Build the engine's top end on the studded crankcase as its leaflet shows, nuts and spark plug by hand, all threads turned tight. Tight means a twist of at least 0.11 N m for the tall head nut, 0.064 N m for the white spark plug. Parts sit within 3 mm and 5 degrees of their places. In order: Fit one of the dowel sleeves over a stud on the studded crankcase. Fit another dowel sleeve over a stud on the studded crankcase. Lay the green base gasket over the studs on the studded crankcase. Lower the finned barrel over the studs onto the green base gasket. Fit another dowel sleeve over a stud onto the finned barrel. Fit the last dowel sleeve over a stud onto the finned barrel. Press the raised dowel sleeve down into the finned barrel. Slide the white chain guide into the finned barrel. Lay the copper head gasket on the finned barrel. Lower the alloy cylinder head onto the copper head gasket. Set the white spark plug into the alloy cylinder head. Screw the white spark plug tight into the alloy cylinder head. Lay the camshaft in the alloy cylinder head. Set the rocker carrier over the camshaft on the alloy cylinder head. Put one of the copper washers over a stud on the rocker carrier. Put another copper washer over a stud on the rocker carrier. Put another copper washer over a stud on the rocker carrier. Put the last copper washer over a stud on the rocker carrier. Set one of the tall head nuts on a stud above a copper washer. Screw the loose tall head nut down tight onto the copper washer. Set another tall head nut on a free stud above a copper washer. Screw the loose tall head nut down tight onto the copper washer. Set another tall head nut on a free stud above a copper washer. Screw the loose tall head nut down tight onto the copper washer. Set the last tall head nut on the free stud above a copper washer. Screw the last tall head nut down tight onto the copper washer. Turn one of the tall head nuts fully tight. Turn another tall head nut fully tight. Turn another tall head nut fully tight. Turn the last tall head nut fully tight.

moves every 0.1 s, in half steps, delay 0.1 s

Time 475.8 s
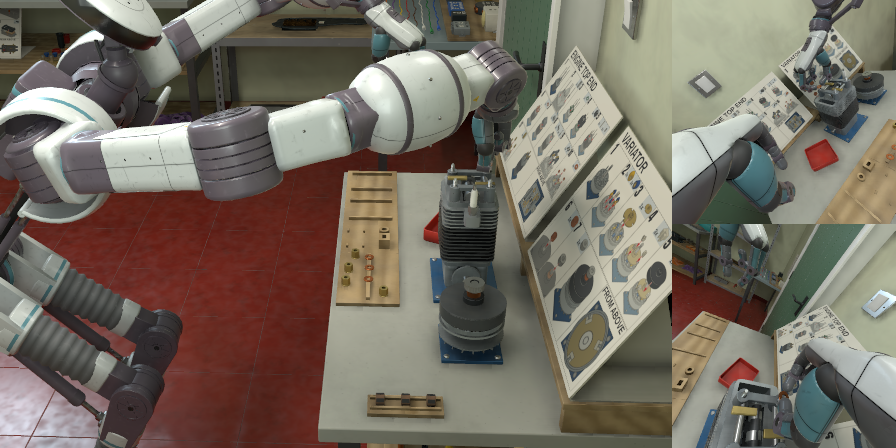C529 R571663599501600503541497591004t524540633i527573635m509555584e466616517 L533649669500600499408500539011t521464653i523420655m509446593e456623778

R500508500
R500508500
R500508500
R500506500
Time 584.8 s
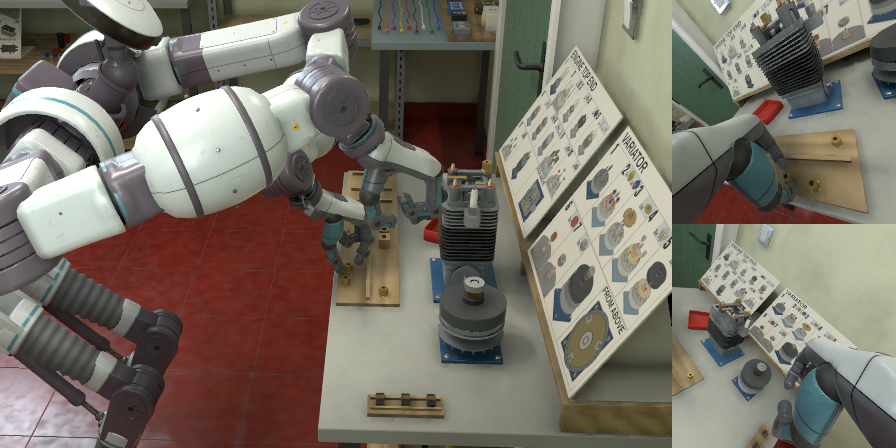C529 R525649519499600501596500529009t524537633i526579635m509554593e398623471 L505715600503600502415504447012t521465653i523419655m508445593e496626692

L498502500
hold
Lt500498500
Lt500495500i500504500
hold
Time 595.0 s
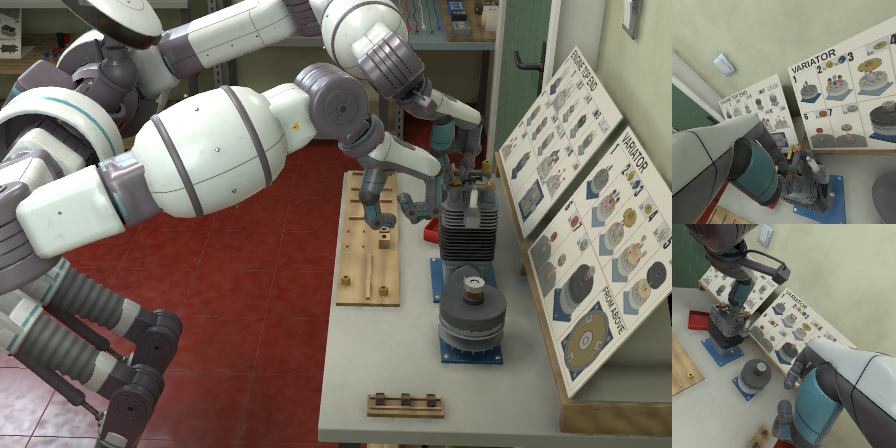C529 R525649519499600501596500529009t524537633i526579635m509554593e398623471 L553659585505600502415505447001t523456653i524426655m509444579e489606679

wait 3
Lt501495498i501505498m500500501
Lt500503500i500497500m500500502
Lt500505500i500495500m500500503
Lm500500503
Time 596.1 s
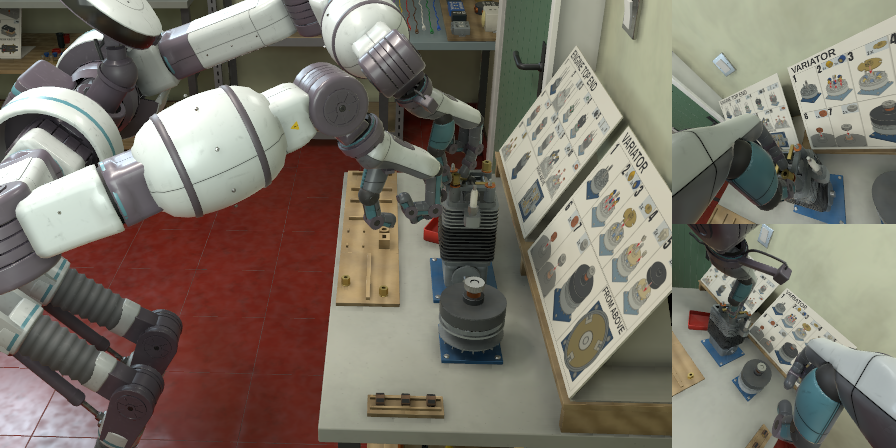C529 R525649519500600501596500529009t524537633i526579635m509554593e398623471 L553659585504600502415504447008t523461653i524421655m509444583e489606679

Lt501492499i501508499
Lt501488498i501511498
Lt499490498i502510498m500500501
Lt498491498
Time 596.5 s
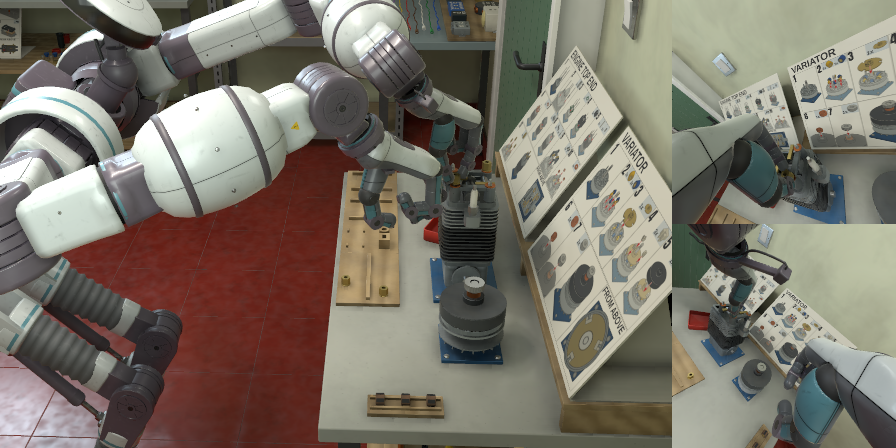C529 R525649519500600501596500529009t524537633i526579635m509554593e398623471 L553659585504600502415504447002t524456653i524425654m509444585e489606679

Lt497491498i502509498m500500501
Li503510498
Lt496490498i504510497
Lt496489498i505511497
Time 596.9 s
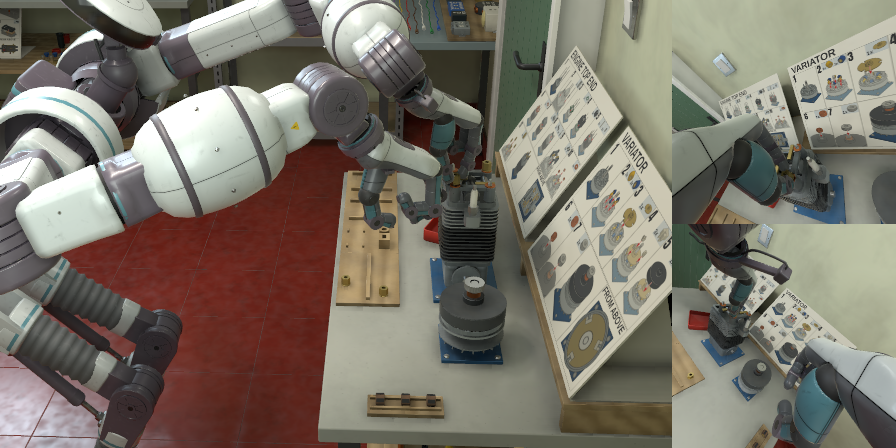C529 R525649519500600501596500529009t524537633i526579635m509554593e398623471 L553659585504600502415504447001t522456653i525425655m509444586e489606678

Lt496488498i505512497
Lt497487498m500500501
Li501512497
Lt497497499i502503499
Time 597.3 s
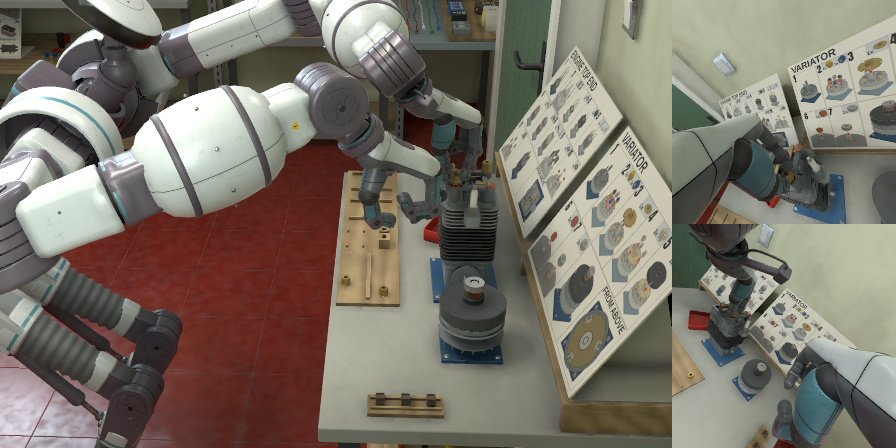C529 R525649519500600501596500529009t524537633i526579635m509554593e398623471 L553659585504600502415504447000t514453654i533429655m509444586e489606679

Lt496500499i504500499
Lt496501499i505499499
Lt499503500i502497500
Lt505507500i495494500
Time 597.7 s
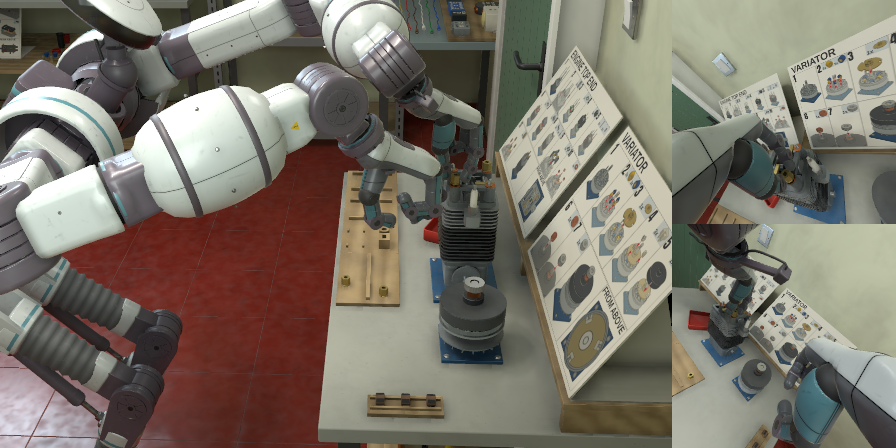C529 R525649519499600501596500529009t524537633i526579635m509554593e398623471 L553659585504600502415504447000t509452653i538430654m509444587e489606679

Lt511508500i489493500
Lt514506500i487494500
Lt510502500i491499500
Lt505496499i496505499
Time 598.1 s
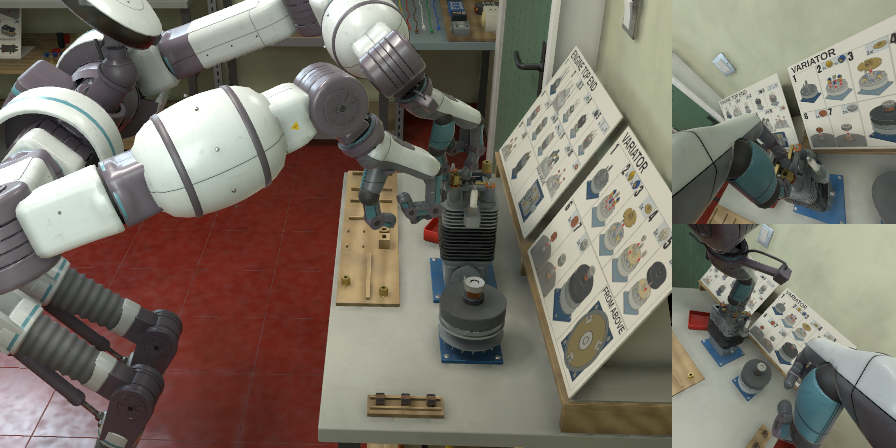C529 R525649519500600501596500529009t524537633i526579635m509554593e398623471 L553659585504600502415504447007t521460653i526422654m509444587e489606679

Lt502490499i500510499
Lt501489498i501511498
Lt499491498
Lt497491498i502509498
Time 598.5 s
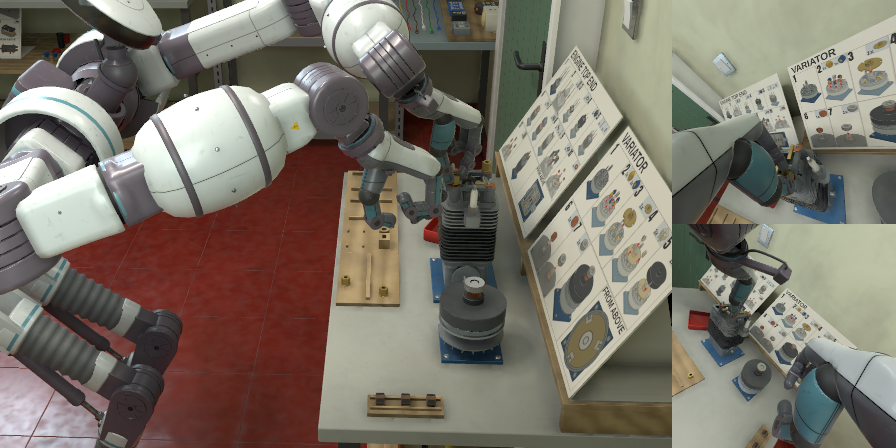C529 R525649519500600501596500529009t524537633i526579635m509554593e398623471 L553659585504600502415504447002t524456653i524425655m509444587e489606679

Li504510497
Lt497490497i505510497
Lt497489497i505511497
Lt497488498i504511497
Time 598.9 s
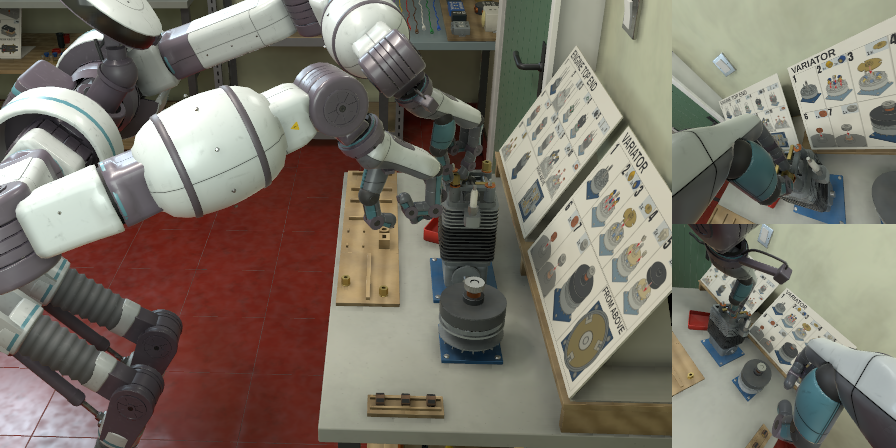C529 R525649519500600501596500529009t524537633i526579635m509554593e398623471 L553659585504600502415504447000t520456653i527426655m509444587e489606678

Lt497488498i503511497
Lt499488498i502511497
Lt500488498i500511497
Lt496498500i503502500
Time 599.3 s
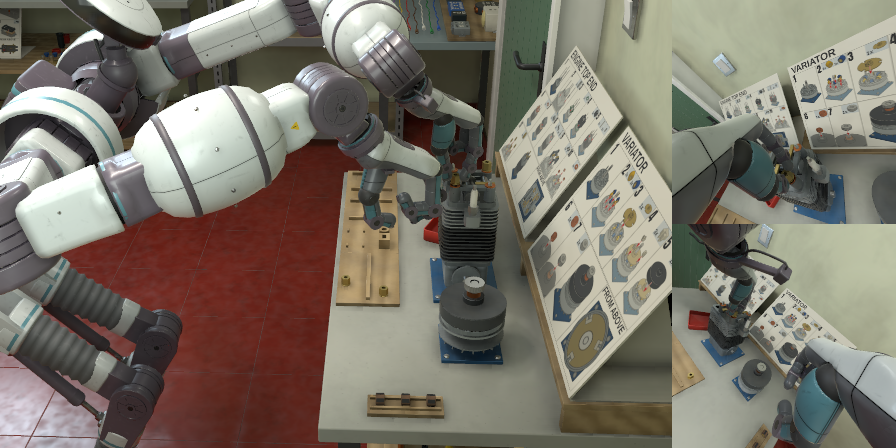C529 R525649519500600501596500529009t524537633i526579635m509554593e398623471 L553659585504600502415504447000t513452653i534429655m509444587e489606678

Lt495501500i504499500
Lt497503500i503497500
Lt502506500i498494500
Lt509508500i492493500
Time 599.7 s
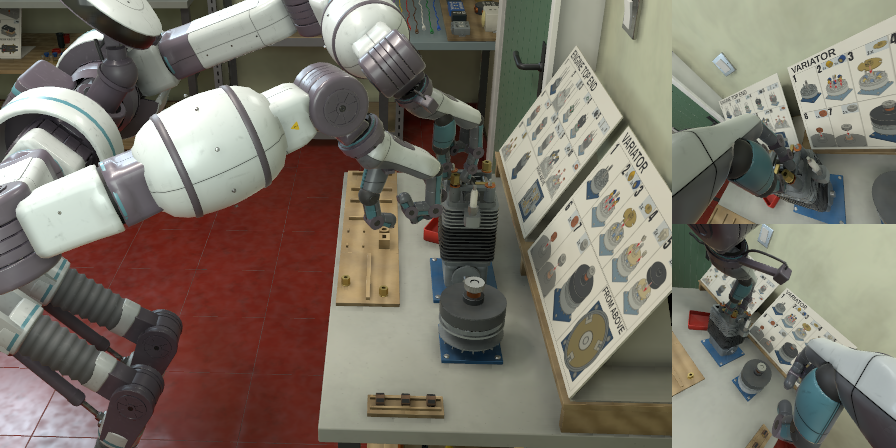C529 R525649519500600501596500529009t524537633i526579635m509554593e398623471 L553659585504600502415504447000t508453653i538428655m509444587e489606679

Lt514507500i488494500
Lt512504500i489497500
Lt507498499i494502499
Lt503492498i499508498
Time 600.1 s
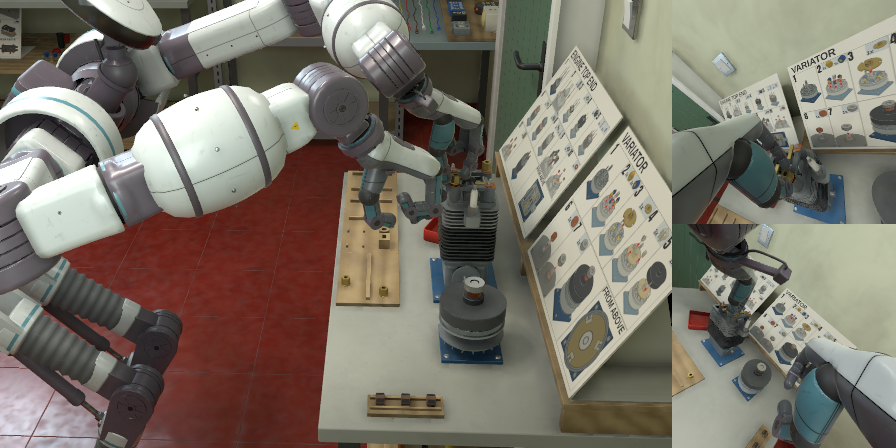C529 R525649519500600501596500529009t524537633i526579635m509554593e398623471 L553659585504600502415504447007t523460653i525422655m509444587e489606679

Lt501489498i501511498
Lt499491498i501510498
L500500500t498491498
Lt497491498i503510498
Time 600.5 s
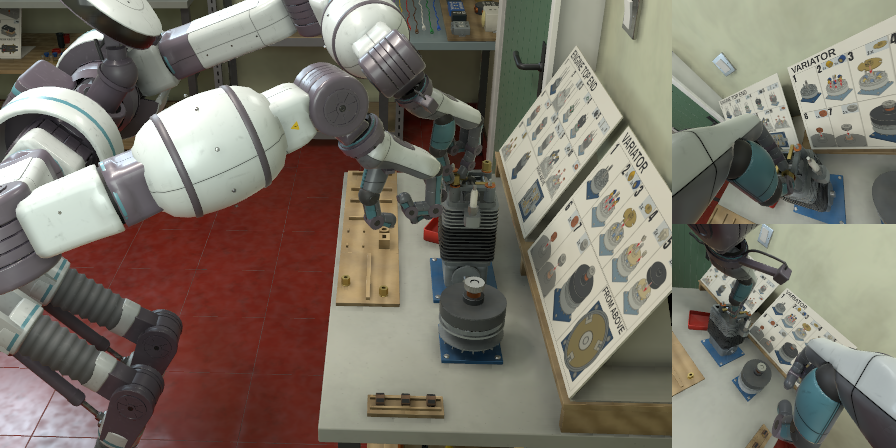C529 R525649519500600501596500529009t524537633i526579635m509554593e398623471 L553659585504600502415504447002t524456653i524425655m509444587e489606679

Lt497490498i504510498
Lt496489497i505510497
Lt497489498i505511497
Lt497488498i504511497
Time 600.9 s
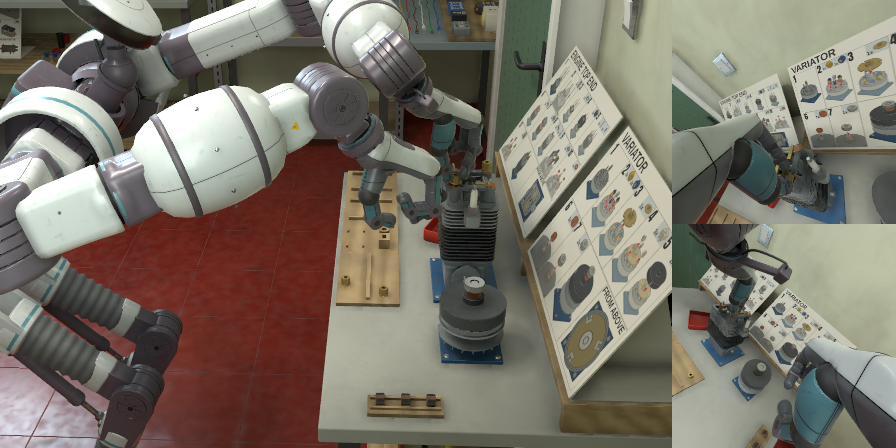C529 R525649519500600501596500529009t524537633i526579635m509554593e398623471 L553659585504600502415504447000t519455653i528426655m509444587e489606678

Lt498488498i502511497
Lt500488498i501511497
Lt497497500i503503500
Lt495500500i504500500
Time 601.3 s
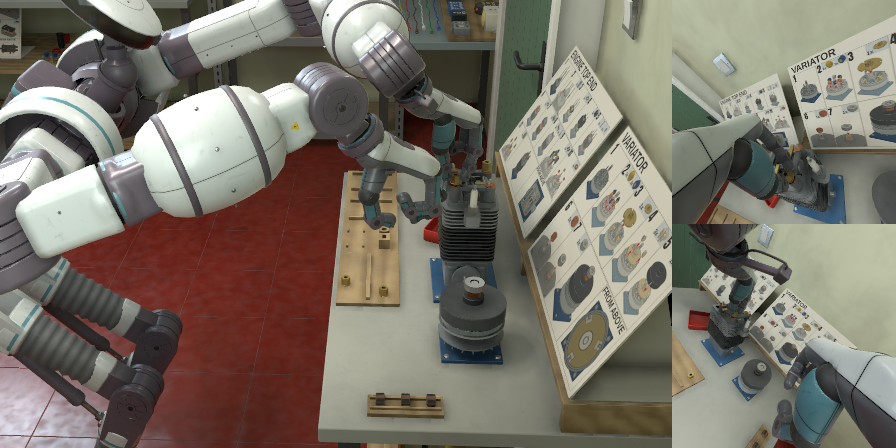C529 R525649519500600501596500529009t524537633i526579635m509554593e398623471 L553659585504600502415504447000t512452653i534430655m509444587e489606679

Li504498500
Lt499504499i500496499
Lt506507500i494493500
L500500500t512508500i488493500
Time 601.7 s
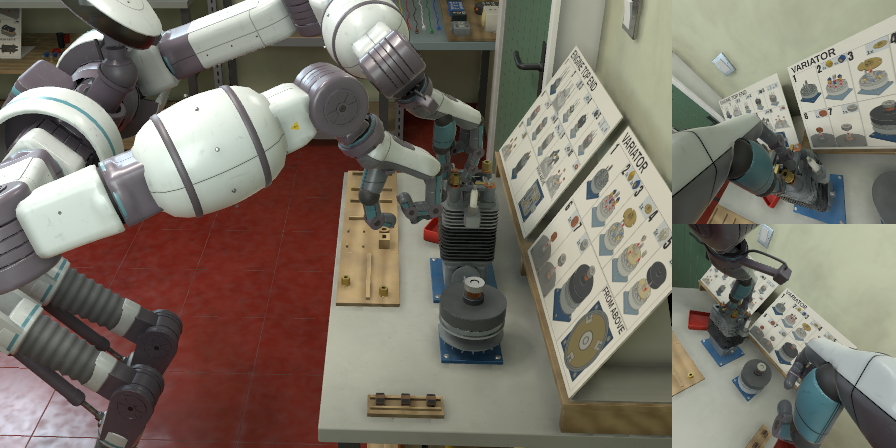C529 R525649519499600501596500529009t524537633i526579635m509554593e398623471 L553659585504600502415504447000t509453653i537428654m509444587e489606679

Lt514506500i488495500
Lt509501499i492500499
Lt505495498i498506499
Lt502490498i501510499
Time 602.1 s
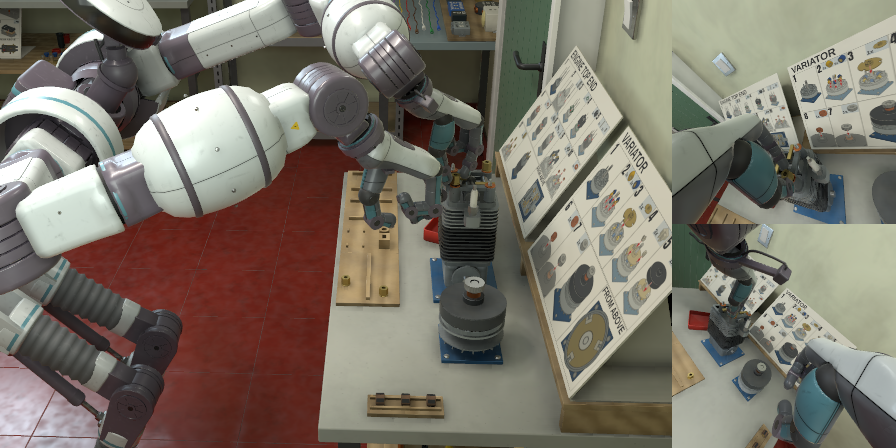C529 R525649519500600501596500529009t524537633i526579635m509554593e398623471 L553659585504600502415504447006t523459653i524422654m509444587e489606679

Lt499490498i501511498
hold
Lt498491498i502509497
Lt497490498i504510498
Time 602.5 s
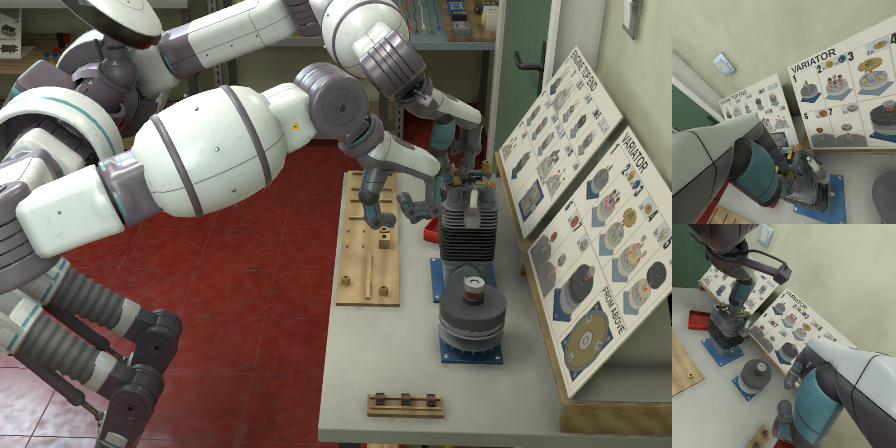C529 R525649519500600501596500529009t524537633i526579635m509554593e398623471 L553659585504600502415504447002t523456653i524425655m509444587e489606679

Lt497490498i505510498
Lt497489498i505511498
Lt497488498i504511497
Lt498488498i503511497
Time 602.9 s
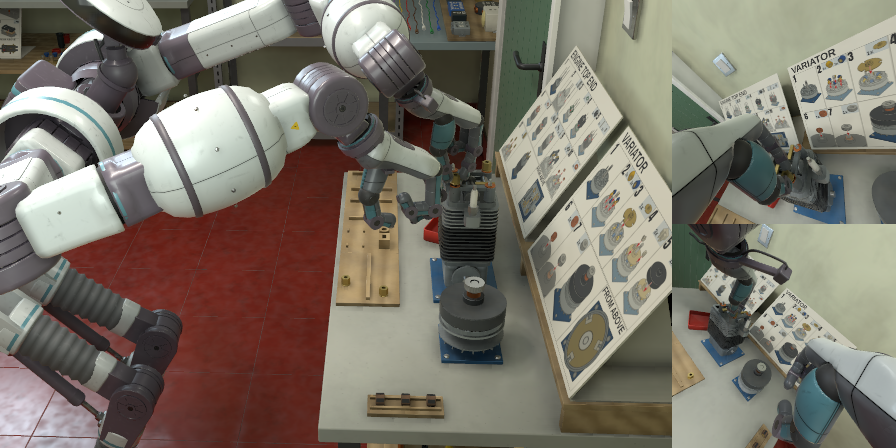C529 R525649519500600501596500529009t524537633i526579635m509554593e398623471 L553659585504600502415504447000t518455653i530427655m509444587e489606679

Lt499488498i501511497
Lt496496499i502503499
Lt496499499i503501499
Lt495501500i504499500
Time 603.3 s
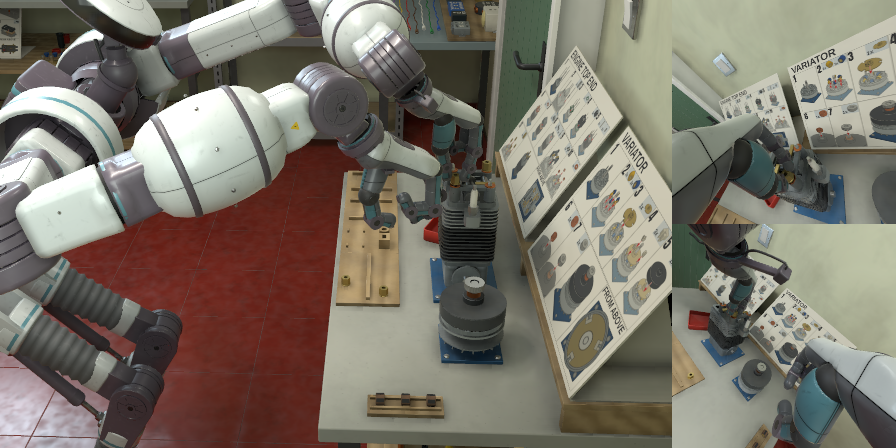C529 R525649519500600501596500529009t524537633i526579635m509554593e398623471 L553659585504600502415504447000t512452653i534430655m509444587e489606679

Lt498503500i502497500
Lt503506500i497494500
L500500500t511507500i491493500
Lt514507500i487494500
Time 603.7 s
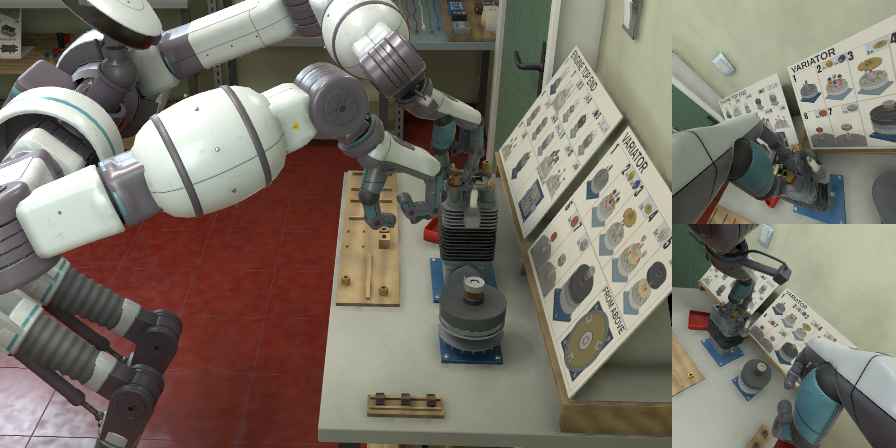C529 R525649519500600501596500529009t524537633i526579635m509554593e398623471 L553659585504600502415504447000t509454653i537427655m509444587e489606679

Lt511503500i490498500
Lt506497499i495504499
Lt503491498i500509498
Lt501489498i501511498
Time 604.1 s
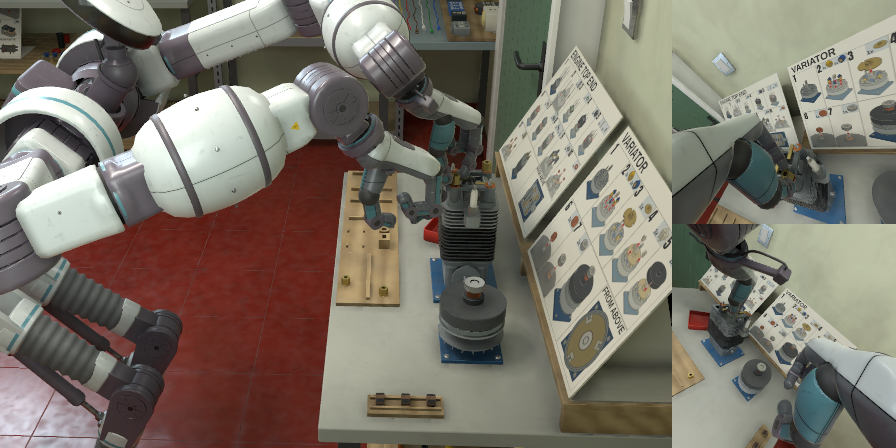C529 R525649519500600501596500529009t524537633i526579635m509554593e398623471 L553659585504600502415504447006t523459653i524423655m509444587e489606679

Lt499490498
Lt498491498i502509498
Lt497491498i503510498
Lt497490497i505510497
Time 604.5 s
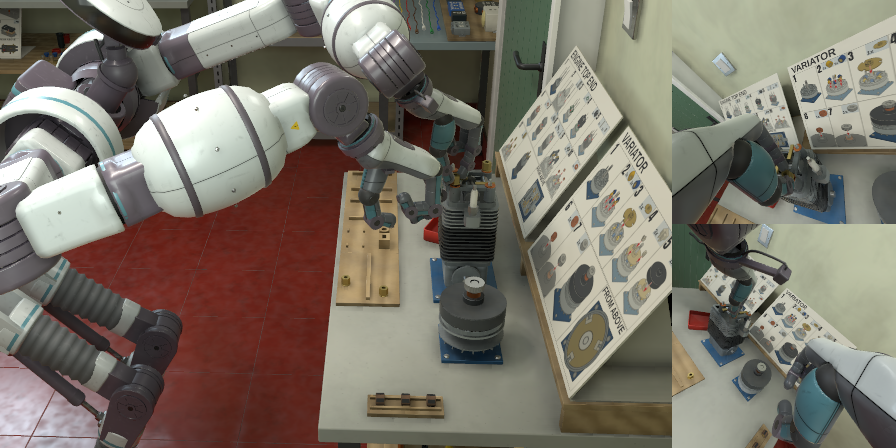C529 R525649519500600501596500529009t524537633i526579635m509554593e398623471 L553659585504600502415504447001t522456653i524425655m509444587e489606679

Lt497489498i505510497
Lt497488498i505511497
Lt498488498i503511497
Lt499488498i502511497
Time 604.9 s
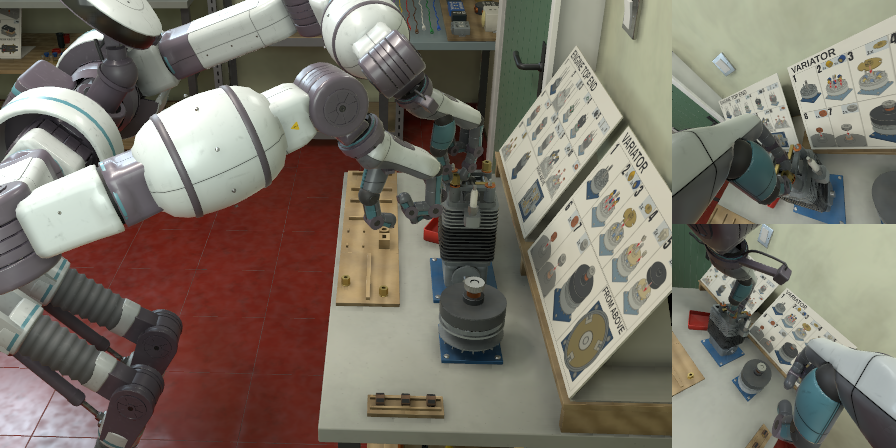C529 R525649519500600501596500529009t524537633i526579635m509554593e398623471 L553659585504600502415504447000t517455653i531427655m509444587e489606679

Lt500488498i500511497
Lt496497500i502502500
Lt495500500i504499500
Lt496502500i504498500
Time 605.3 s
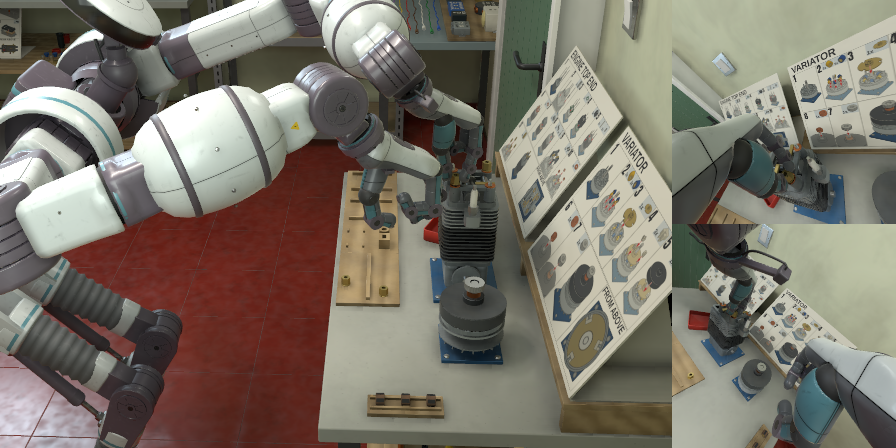C529 R525649519500600501596500529009t524537633i526579635m509554593e398623471 L553659585504600502415504447000t510451653i535430655m509444587e489606679

Lt501505500i500495500
Lt508508500i493493500
Lt513508500i487493500
Lt513505500i488495500
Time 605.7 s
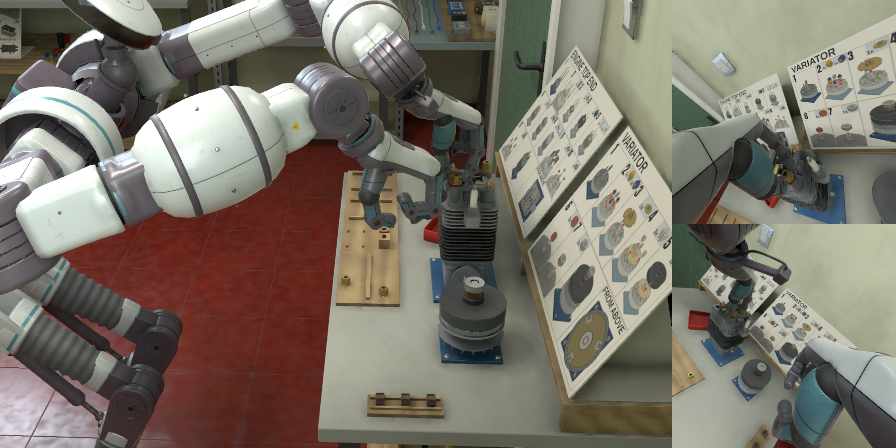C529 R525649519500600501596500529009t524537633i526579635m509554593e398623471 L553659585504600502415504447000t511455653i535426655m509444587e489606679

Lt508499499i493501499
Lt504493498i498507499
Lt502489498i501511498
Lt499490498i502511498
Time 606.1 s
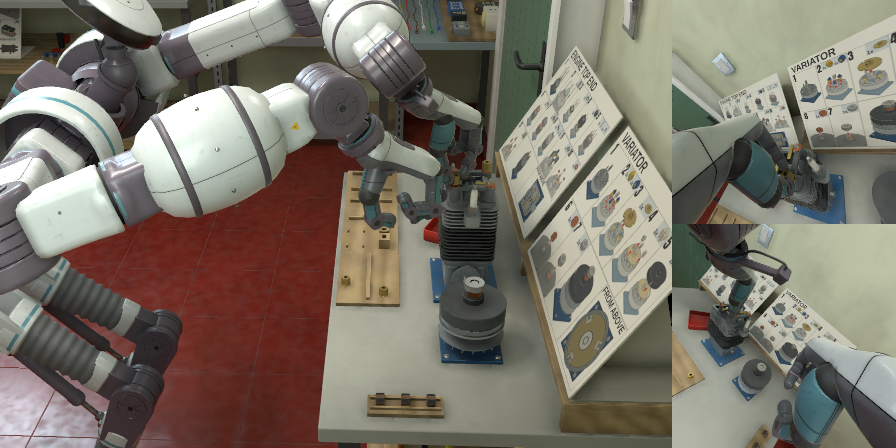C529 R525649519500600501596500529009t524537633i526579635m509554593e398623471 L553659585504600502415504447004t524458653i524424654m509444587e489606679

Lt498491498
Lt497491498i502509498
Lt497490497i503510497
Lt497489497i505510497
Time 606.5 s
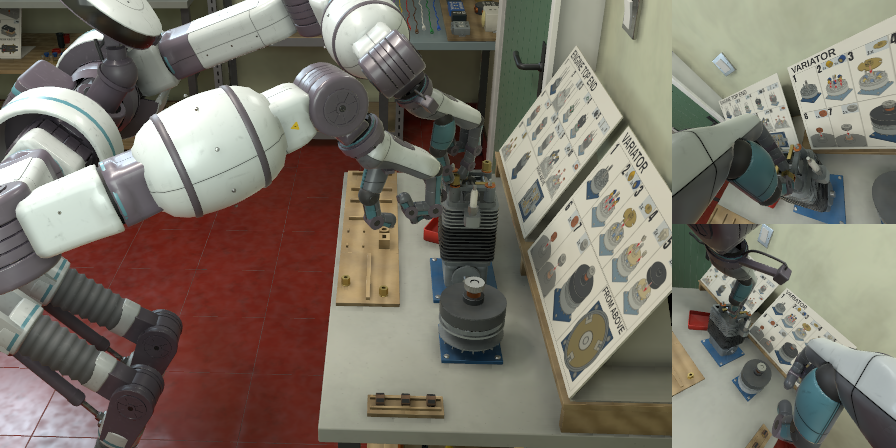C529 R525649519500600501596500529009t524537633i526579635m509554593e398623471 L553659585504600502415504447001t521456653i525426655m509444587e489606679

Lt497489497i505511497
Lt497488498i504511497
Lt498488498i502511497
Lt499488498i501511497
